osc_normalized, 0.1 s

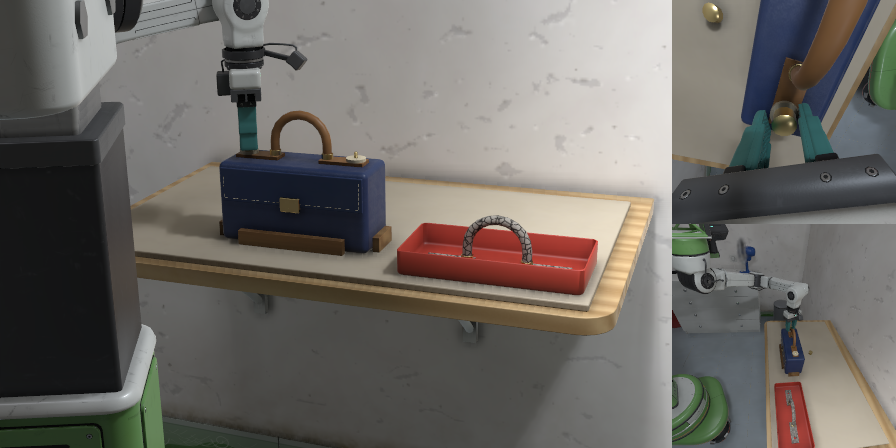R 730 -165 175, 0 0 -100, -100 -4 0, 33. Base. Camera -962 -239 595, 95 -4 -32, -5 -100 -3

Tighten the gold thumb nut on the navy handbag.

[0.000, 0.000, 0.000, 0.000, 0.000, 0.000, 0.99, 0.000, 0.000, 0.000]
